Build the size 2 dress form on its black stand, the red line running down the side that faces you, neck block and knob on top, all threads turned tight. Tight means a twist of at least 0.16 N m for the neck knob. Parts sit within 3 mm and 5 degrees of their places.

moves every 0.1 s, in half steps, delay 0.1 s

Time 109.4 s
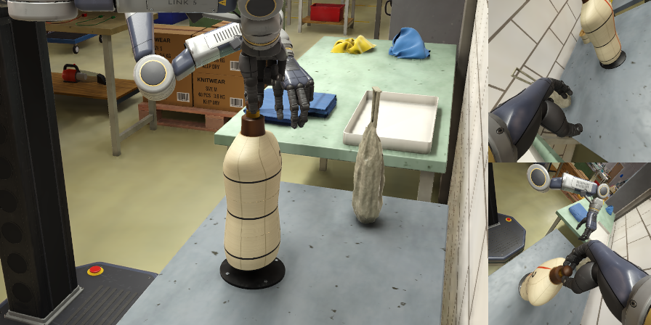C523 R503577503500600501529500596017t514529624i524561625m505561624r490541558l479540553e421521459 L524611580504600493458508590066t515494624i524413626m506413625r490460566l479461560e446590592

R495502503500590500500r499501498
R497502504500578498500e457456493
R497500504500548498500
Rt505521493r500501499l500501499
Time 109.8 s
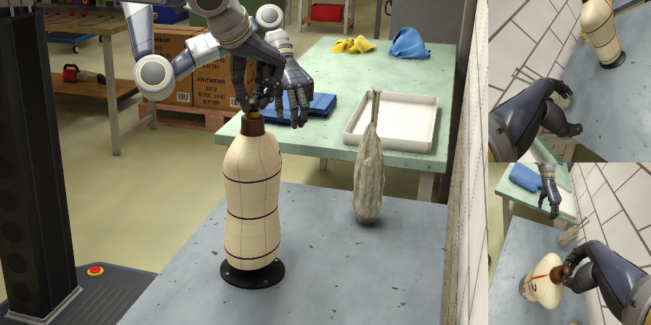C523 R502577503501600501579499561017t513529624i524561625m506561624r490542557l478541552e412512457 L524611580504600493458508590066t515494624i524413626m506413625r490460566l479461560e446590592

hold
R498500502500500500500
R497500504
hold
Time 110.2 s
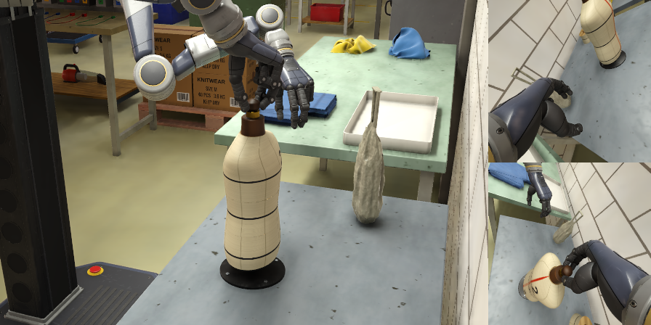C523 R503577503501600501581499558017t514530624i524561625m506561624r490543556l478542551e412512457 L524611580504600493458508590066t515494624i524413626m506413625r490460566l479461560e446590592

Rt503515496i499492498m500495498
Rt501504499i500498499m500498499
R497498504500496500500t500499500i500501500m500501500
R497498504500490500500t500498500i500502500m500502500
R498498502500480500500t500497500i500503500m500503500
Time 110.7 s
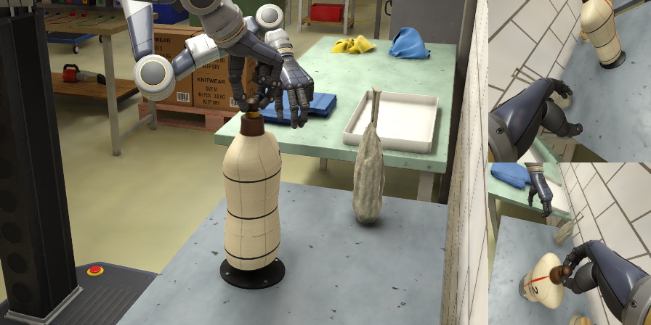C523 R502577503501600501580499560020t514528624i524563625m506562625r490543556l478542551e412512457 L524611580504600493458508590066t515494624i524413626m506413625r490460566l479461560e446590592

R500498502500460500500t500496500i500505500m500505500r500500501
R500498502500440500500t501497500i500506500m500505500r500497503l500499501
R500498500500426500500t501499500r500498506l501498505e556544515
R500500500498416500500r500499504l500498504
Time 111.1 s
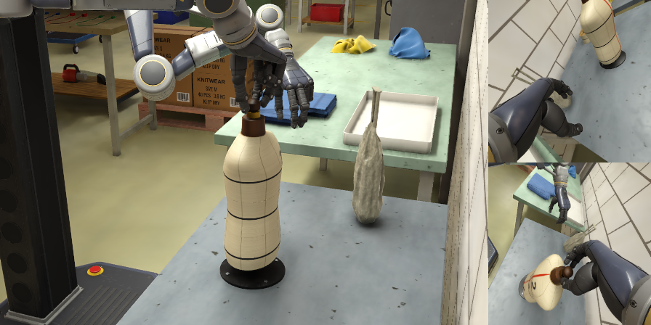C523 R502577503500600501548499588029t514524624i524569625m506568625r490540559l478541552e419523458 L524611580504600493458508590066t515494624i524413626m506413625r490460566l479461560e446590592

R499498504498412500500i499500500m501501500r500500503l501499506e575522535
R497498504500414500500r500500502
R498498502500414500500l501500504e585502550
R498500502500414500500r500500502l500500502
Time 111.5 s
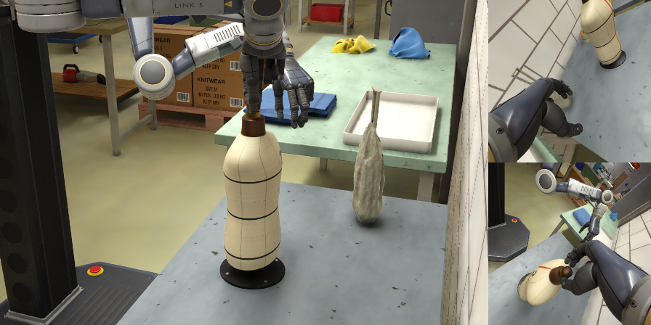C523 R502577503500600502485498599029t514524624i523569625m507569625r490540562l479540558e435526466 L524611580504600493458508590066t515494624i524413626m506413625r490460566l479461560e446589592

R498498502498416500500r500500502
R498500502498422500500r500500502e569488564
R498498502498438500500r500500502
R498496502498456500500r500500502
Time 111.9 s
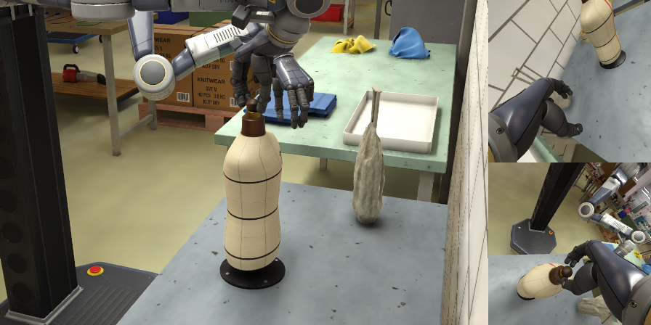C523 R502577503499600501435498576029t514524624i523569625m507569625r490540565l478539559e448524478 L524611581504600493458508590066t515494624i524413626m506413625r490460566l479461560e446590592

R498498502498478500500
hold
hold
R498500500500500500500i500499500
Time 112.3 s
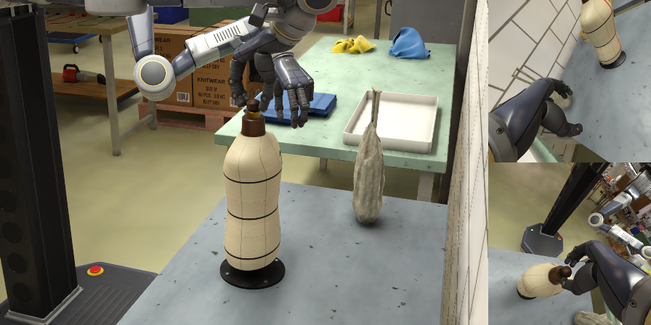C523 R502577503499600501428499569029t514524624i523569625m507569625r490540566l478539559e450524480 L524611580504600493458508590066t515494624i524413626m506413625r490460566l479461560e446590592

Rt501505500i500495500m500492500
Rm500491500
Ri500495500m500496500
Rt501500500m500499500
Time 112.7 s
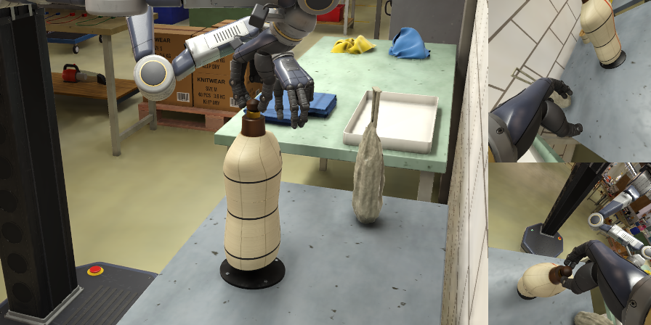C523 R503577503499600501428499569021t515527624i523564626m507563625r490540566l478539559e450524480 L524611580504600493458508590066t515494624i524413626m506413625r490460566l479461560e446590592

Rt501508498i500496499m499498499r500500499
Rt501516496i499494498m499494498r500500497l500500497
Rt501512497i499496498m500496498l501500497
Rt501512497i499495498m500496498r500500497
R498498502500510500500t501513496i499494498m500495498r500500497l501501498e496494497
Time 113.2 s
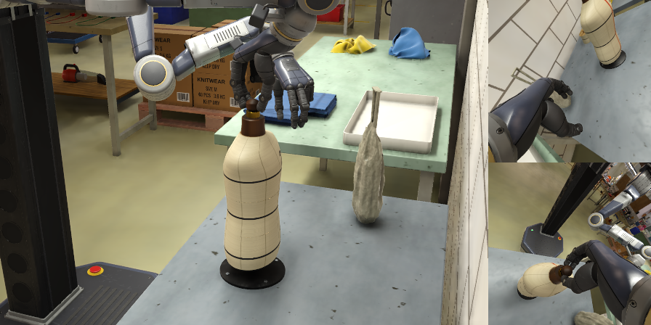C523 R503577503499600501428499569018t515529624i523563625m506562624r490540563l479540556e450524480 L524611580504600493458508590066t515494624i524413626m506413625r490460566l479461560e446590592

R498500502500526500500t501514496i499492498m500494498l501501498
R496502501500554500500r500500497l500500498
R496502501500584500500r500500497l500500498e437510437 Le502500498
R496500501500600500500t501516496i499492498m500493498l500500498
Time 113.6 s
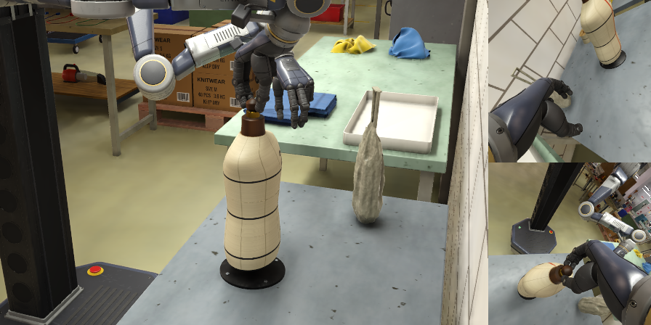C523 R503577503499600501459499591017t515529624i523562625m506562624r490540560l479540554e442524472 L524611581504600493458508590066t515494624i524413626m506413625r490460566l479461560e446590592

R496500501500606500500t502518494i499491497m499492497r500501497l500501498e408500432
R498500502500608500500t503520494i499490497m499491497l500501498
R498500502500608500500e402484452
R498500502500600498500i498491497m500491496r499501499l500501499e416466466
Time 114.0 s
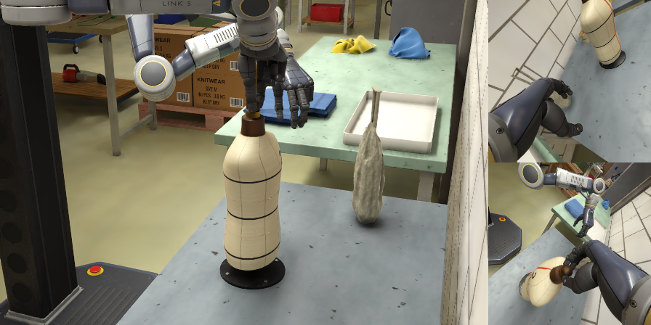C523 R503577503499600500537500593017t513530624i524562625m506561625r490541557l478541552e422523459 L524611580504600493458508590066t515494624i524413626m506413625r490460566l479461560e446590592

R497500504500590498500t504520493
R497500504500580498500
R497500504500552498500r500502499
R497500504500520500500
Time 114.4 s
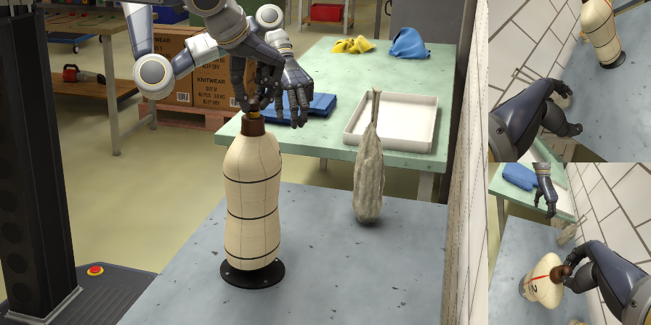C523 R502577503501600501579499562017t514530624i524562625m506561625r490542557l478542551e413514457 L524611580504600493458508590066t515494624i524413626m506413625r490460566l479461560e446589592

hold
hold
hold
R498498502t503515496i499493498m500493498
R498496502500498500500t501505499i500497499m500498499
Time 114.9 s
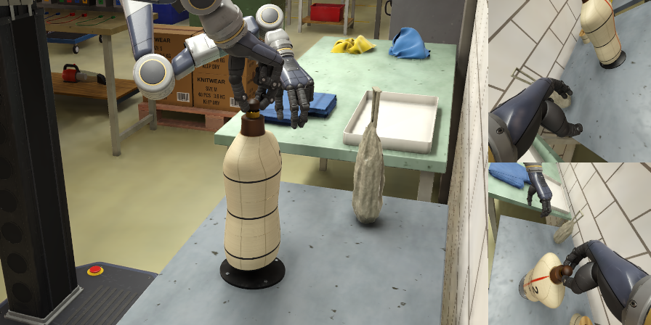C523 R502577503500600501581499558017t514530624i524562625m506561625r490543556l478542551e412512457 L524611580504600493458508590066t515494624i524413626m506413625r490460566l479461560e446589592

R500496502500490500500t500499500i500501500m500501500
R500498502500480500500t500498500i500502500m500502500
R498498502500462500500t500497500i499503500m500503500
R498498502500444500500t500497500i500504500m500503500e534544505
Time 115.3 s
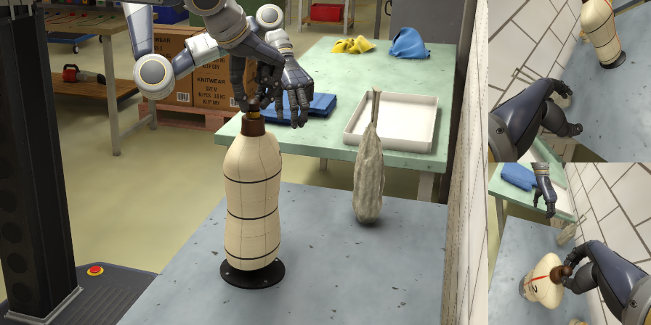C523 R502577503500600501571499571022t514527624i524564625m506564625r490543556l478542551e413518456 L524611580504600493458508590066t515494624i524413626m506413625r490460566l479461560e446589592

R500498502500428500500i500503500m500502499
R500498502498416500500t500499500m500502499
R500500502500412500500i500501500m500502500r500499502l500499501e577524535
R498500502500414500500t501500500i500501500m500502501r500497503l501498503
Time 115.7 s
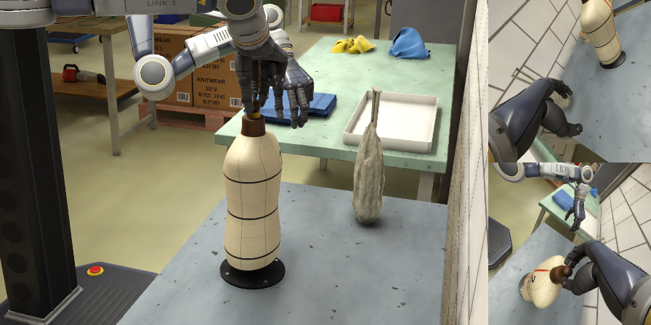C523 R503577503500600501519499598027t514525624i524567625m506567624r490543556l478542551e426525461 L524611580504600493458508590066t515494624i524413626m506413625r490460566l479461560e446590592

R498498502498414500500m500502501r500496505l501498506e583502550
R497498504498412500500i500501500r500499506l500500504
R497498504498416500500r500500505l500499503
R498500502498422500500i500501500r500500503l500500502e569490564 Le502502500
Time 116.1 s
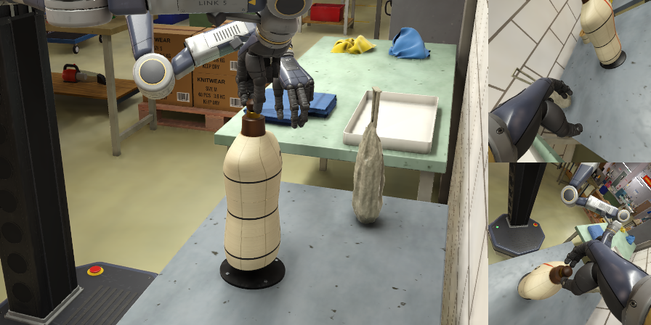C523 R502577503500600501457499590028t515525624i524568625m506569625r490540563l478540556e443526472 L524611580504600493458508590066t515494624i524413626m506413625r490460566l479461560e446589592

R498498502498436502500r500500502
R498498502498454500500r500500502l500500502
R498498502500476500500
hold
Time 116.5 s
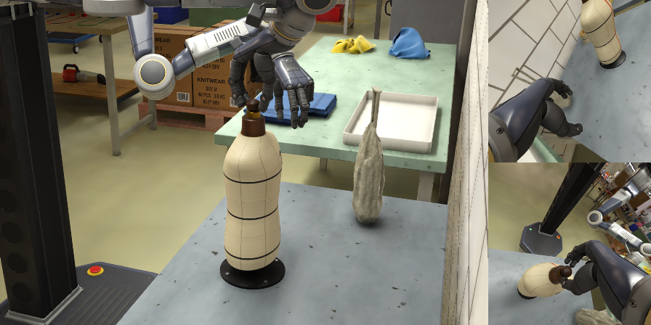C523 R503577503499600500428499570029t515525624i524569625m506569625r490540565l478540558e450524479 L524611581504600493458508590066t515494624i524413626m506413625r490460566l479461560e446589592

Rr500500501
R498500502498500500500l501500501
Rt500503500i500496500m500496500
Rt500504500m500495500
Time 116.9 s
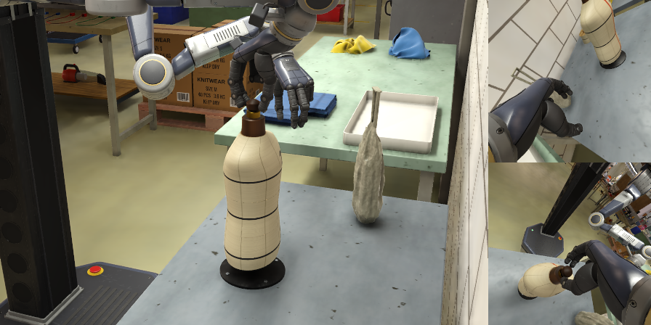C523 R503577503499600500428499569028t515525624i524568625m506568625r490540566l479539560e450524480 L524611580504600493458508590066t515494624i524413626m506413625r490460566l479461560e446589592

Ri500495500m500495500
Rt500499500i500495500m500495500
Ri500495500m500495500
Ri500495500m500495500
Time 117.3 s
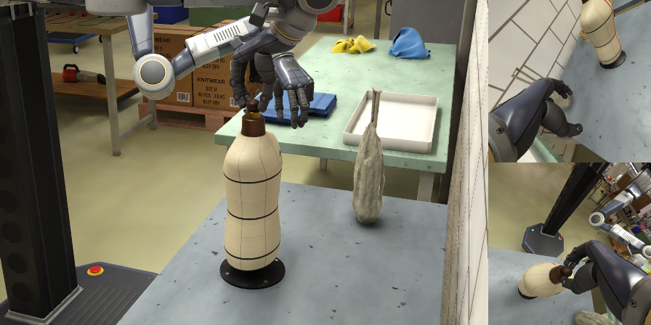C523 R502577503499600500428499569021t515526624i524562626m506562626r490540566l479539560e450524480 L524611580504600493458508590066t515494624i524413626m506413625r490460566l479461560e446589592

Rt501506499i499497499m500497499
Rt502520495i498492497m500492496r500500497l500500498
Rt504532489i498487495m499487493
Rt504533487i498484494m499485492r500500497l501500497
R498498502500502500500t504533486i497482493m499483491r500500497
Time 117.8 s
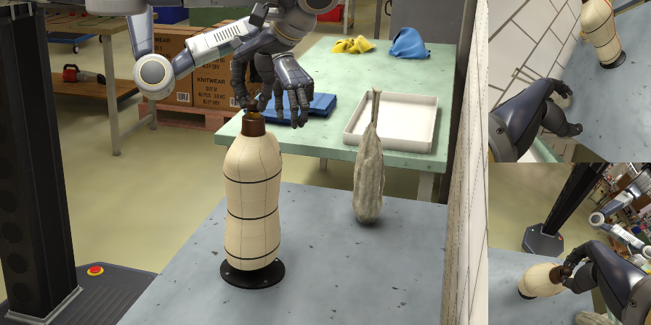C523 R503577503499600500428499569016t515529624i524561625m506561625r490540564l479540558e450524480 L524611580504600493458508590066t515494624i524413626m506413625r490460566l479461560e446589592

R498500502500516500500r500500497l501500498e491500492
R496502501500536500500m499483492r500500497l500500498
R496502501500566498500r500500497l500500498e453506450
R498502502500590498500
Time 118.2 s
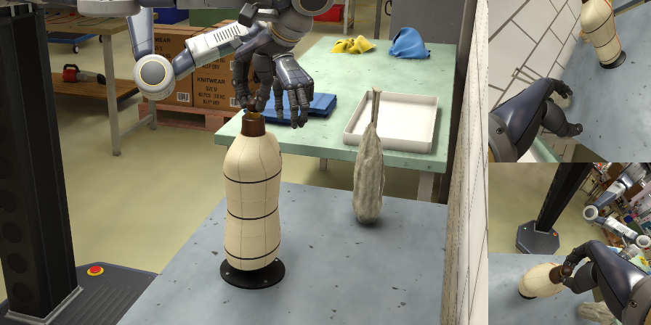C523 R503577503499600500449500586016t515529624i523561625m506560625r490540560l479540555e445524474 L524611581504600493458508590066t515494624i524413626m506413625r490460566l479461560e446590592

R498502500500602500500t503533486r500501497l500501498e412506431
R496502501502606500500
R496502501502608500500e400492443
R498502502500606498500r499501498l500501498e406476456
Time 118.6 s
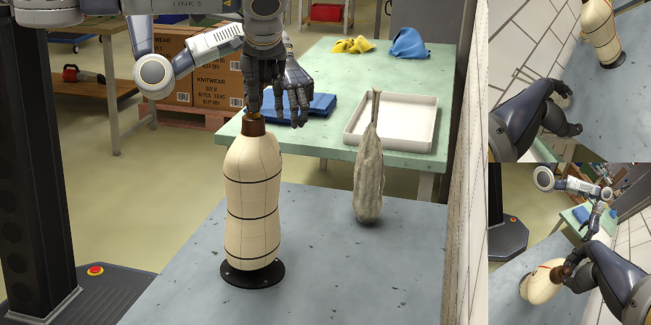C523 R503577503499600501524499597016t514530624i523561625m506560625r490541558l479541553e425524460 L524611580504600493458508590066t515494624i524413626m506413625r490460566l479461560e446589592

R498502502500596498500e427458474
R496502501500582498500
R496502501500564500500r500502499
R498502502500546500500e480478497
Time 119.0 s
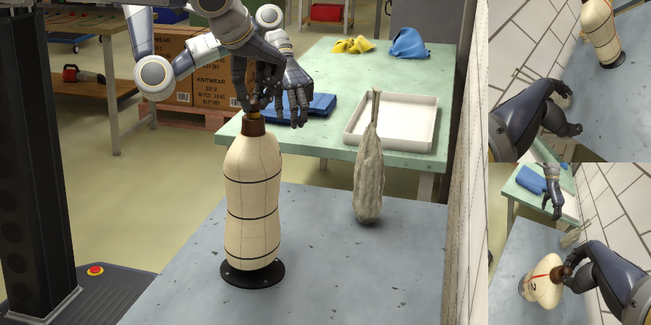C523 R503577503500600501576499565016t514530624i523561625m506560625r490542556l478541551e413514457 L524611580504600493458508590066t515494624i524413626m506413625r490460566l479461560e447590592

R498502502500524500500
R498502502500508500500
R497502504500502500500
hold
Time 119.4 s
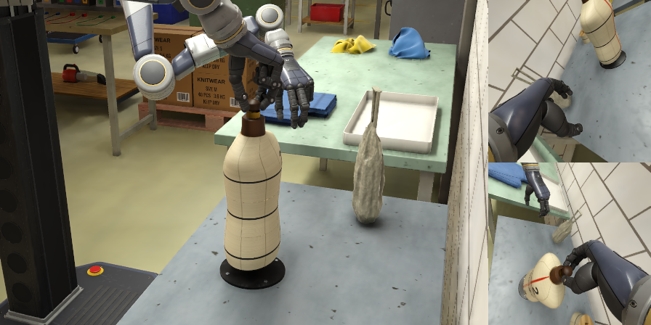C523 R503577503501600501583499556016t514530624i523561625m506560625r490543556l478541551e411513457 L524611580504600493458508590066t515494624i524413626m506413625r490460566l479461560e446590592

hold
hold
Re503532496
Re499564492
Re499576494 Le502498498
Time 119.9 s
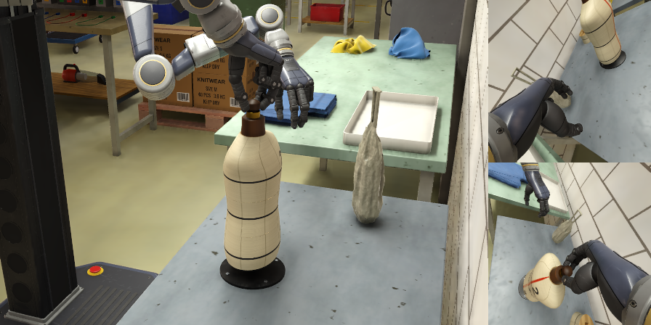C523 R503577503501600501583499556016t514530624i523561625m506560625r490543556l478541551e411515456 L524611580504600493458508590066t515494624i524413626m506413625r490460566l479461560e446590592

Re502576498 Le502496498
Re504580503
Re505578507
R497502504498506500500e504576511
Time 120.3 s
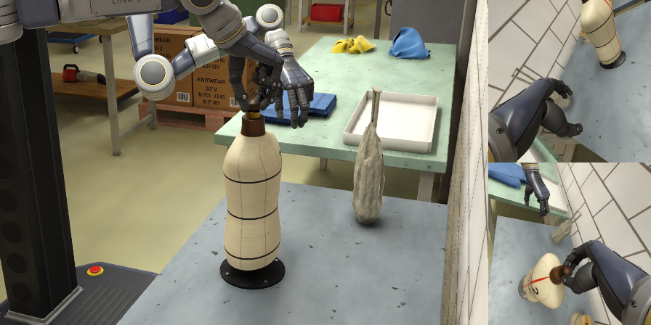C523 R503577503501600501583498556016t514530624i523561625m506560625r490543556l478541551e411531455 L524611580504600493458508590066t515494624i524413626m506413625r490460566l479461560e446590592

R498502502498538502500e497546506
R498502502500560502500
R497500504500542500500
hold
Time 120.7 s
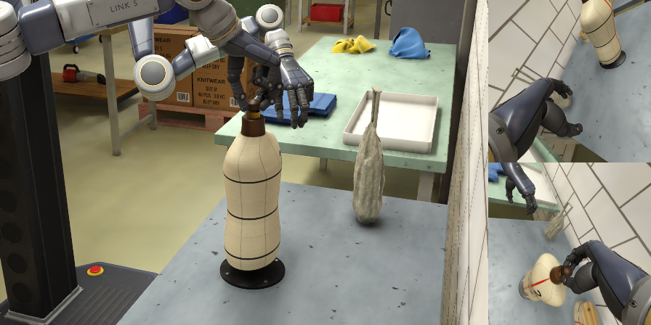C523 R503577503501600501594499534016t514530624i523561625m506561625r490543556l478541551e411540456 L524611580504600493458508590066t515494624i524413626m506413625r490460566l479461560e446590592

R498502502500504500500
hold
hold
R498502502498534500500
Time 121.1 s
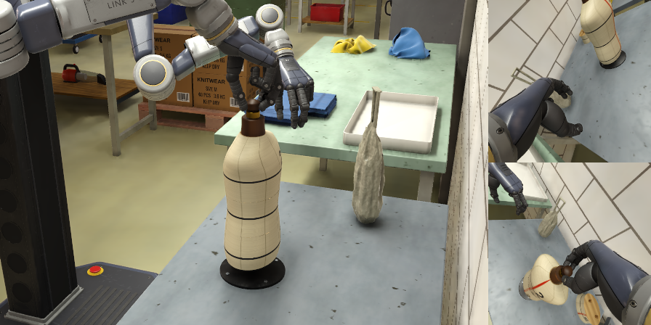C523 R503577503501600501596499527016t514530624i523561625m506561625r490543556l478541551e410540456 L524611580504600493458508590066t515494624i524413626m506413625r490460566l479461560e446590592

R498502502498564500500
R497500504500548500500
R498500502500518500500
hold
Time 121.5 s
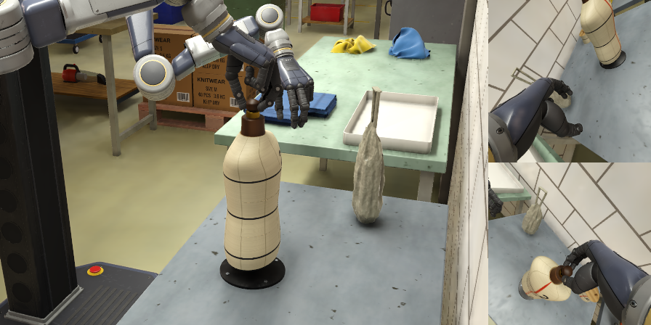C523 R503577503501600501600499497016t513530624i523561625m506561625r490543556l478541551e413538457 L524611581504600493458508590066t515494624i524413626m506413625r490460566l479461560e446590592

hold
R497502504500534502500
R497502504500564500500e544488513
R500500502498548500500
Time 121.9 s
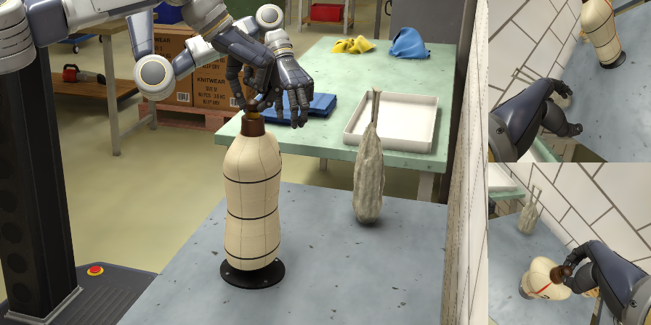C523 R502577503501600501598499480016t513530624i523561625m506561625r490543556l478541551e417537458 L524611580504600493458508590066t515494624i524413626m506413625r490460566l479461560e446590592

R498500502498518500500
R498500502500504500500t506533486
hold
R498500502500506500500
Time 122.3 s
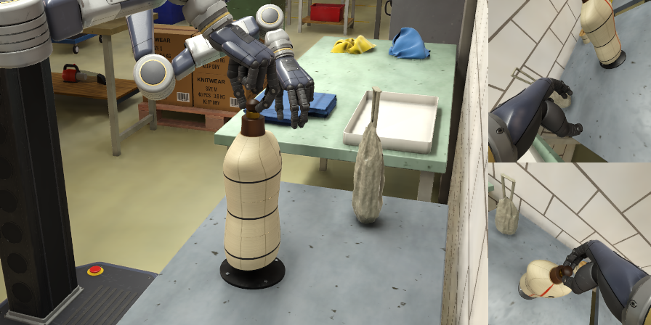C523 R503577503502600500594498466016t513530624i523561625m506561625r490543556l478541551e419536458 L524611580504600493458508590066t515494624i524413626m506413625r490460566l479461560e446590592

R497502504500536500500
R497502504500560500500e555494523
R499500504500546500500
hold
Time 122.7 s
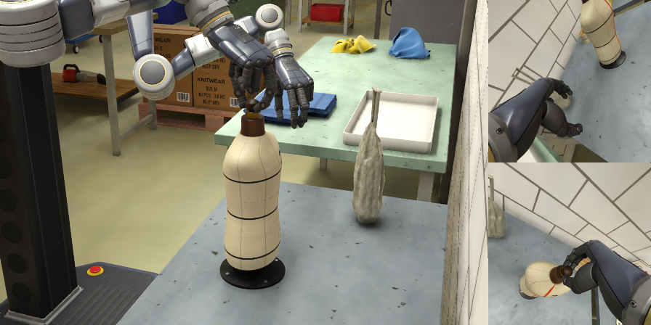C523 R502577503502600500581498442016t513530624i523561625m506561625r490543556l478541551e426535462 L524611580504600493458508590066t515494624i524413626m506413625r490460566l479461560e446590592

R498500502
hold
R498500502500506500500
R498502502500536500500
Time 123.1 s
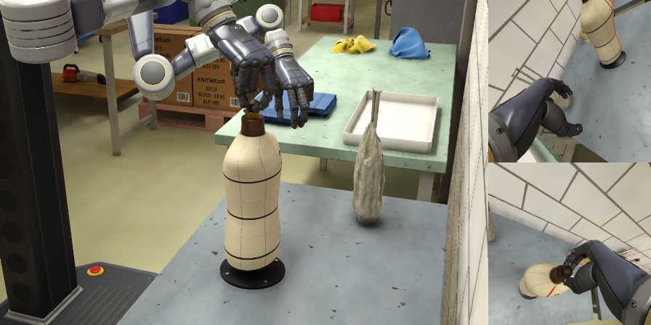C523 R502577503502600500579499439016t513530624i523561625m506561625r490543556l478541551e427535462 L524611580504600493458508590066t515494624i524413626m506413625r490460566l479461560e446590592

R498502502500562500500e559500536
R499500504500546502500
R497500504500518502500t508532486
R496500501500504500500
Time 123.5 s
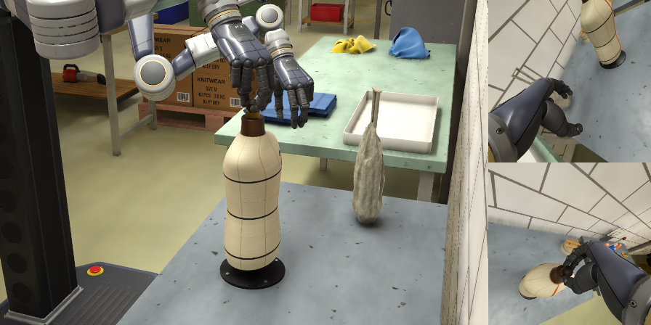C523 R503577503501600499557499418016t511530624i523560625m506561625r490543556l478541551e435535467 L524611581504600493458508590066t515494624i524413626m506413625r490460566l479461560e446590592

hold
R498502502500506500500t510533486
R498502502500530500500e526472516
R498502502500552500500e544450529
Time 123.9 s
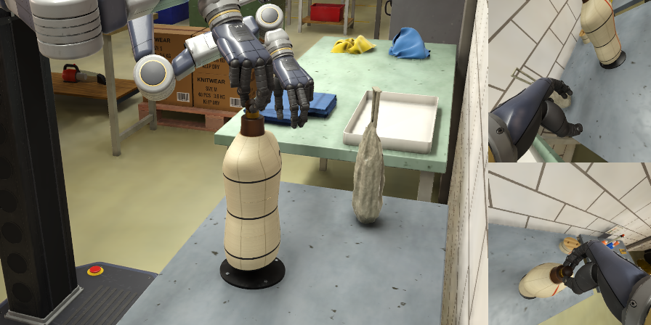C523 R502577503502600500553499415016t512530624i524560625m506561625r490543556l478541551e437533468 L524611580504600493458508590066t515494624i524413626m506413625r490460566l479461560e446590592

R499502504500540500500
R497500504
Rt512532486m499481491e504492503
R496500501500502500500 Le500492502
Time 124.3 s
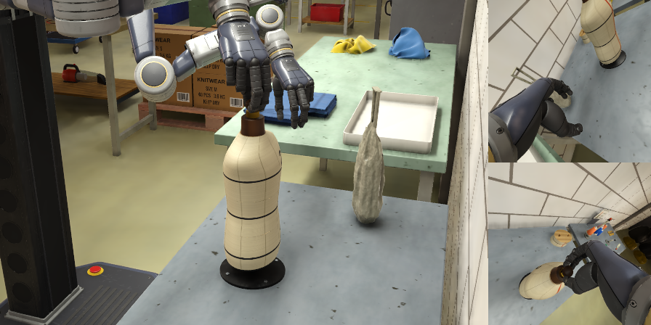C523 R503577503502600499533498406015t510530623i524560625m506562626r490543556l478541551e441528471 L524611581504600493458508590066t515494624i524413626m506413625r490460566l479461560e447591591

R498500502
hold
hold
R498502502502536502500t513532486m501483491e525480522 Le502500500
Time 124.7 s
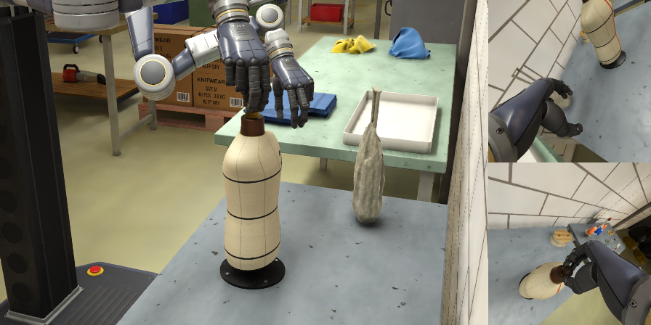C523 R502577503502600499533498406015t511530623i524560625m504561625r490543556l478541551e441527471 L524611581504600493458508590066t515494624i524413626m506413625r490460566l479461560e446590592

R498502502502566500500e542454541
R499500504500550500500i496481492m501484492
hold
hold
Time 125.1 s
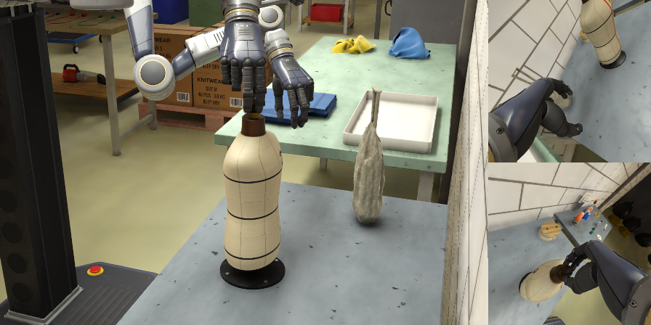C523 R503577503501600499503499400014t511531623i524561625m504560625r490543556l478541551e446521476 L524611581504600493458508590066t515494624i524413626m506413625r490460566l479461560e446590592

R498500502500502500500
R498500502
R498500502500504500500e502494502
R498500502500520500500e510478514
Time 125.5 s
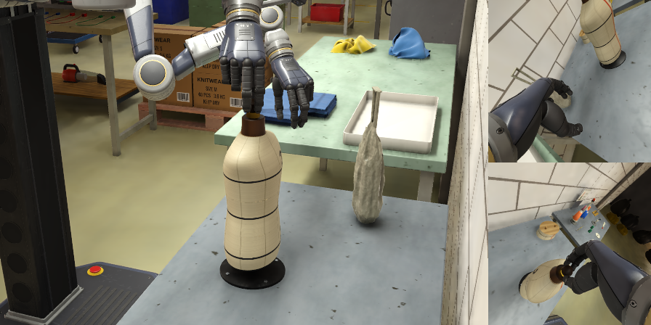C523 R502577503501600499502499400014t511531623i523562625m504560625r490543556l478541551e447522476 L524611580504600493458508590066t515494624i524413626m506413625r490460566l479461560e446590592

R498500502500532500500e520476526
R500500502500524500500
Rt515532486i497480491
R498500502500504500500
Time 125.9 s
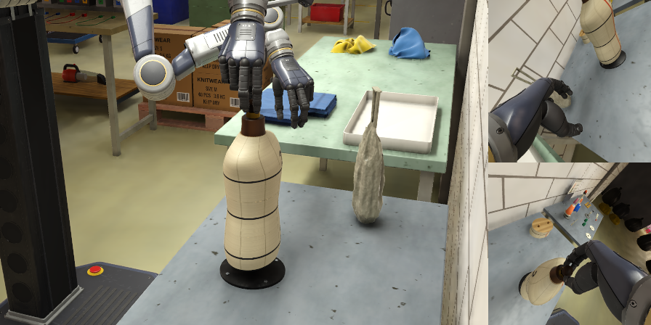C523 R503577503501600499487499401014t510531623i523561625m504560625r490543556l478541551e449518479 L524611581504600493458508590066t515494624i524413626m506413625r490460566l479461560e446590592

hold
R497500504500506500500e505494507
R500500502500520500500i498477490m501489494e511478518
R500500502500532500500e516476525
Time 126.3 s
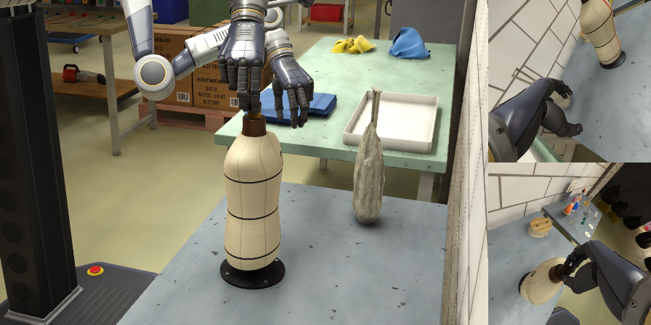C523 R502577503501600499483499401011t515533623i522565626m504553622r490543556l478541551e450515481 L524611580504600493458508590066t515494624i524413626m506413625r490460566l479461560e446590592

R502498500500524500500t509529487i498472489m501501501
Ri496471488m501504503
R498500500t508525489i499473490m500498500
Rt497517492i503488496m500493497
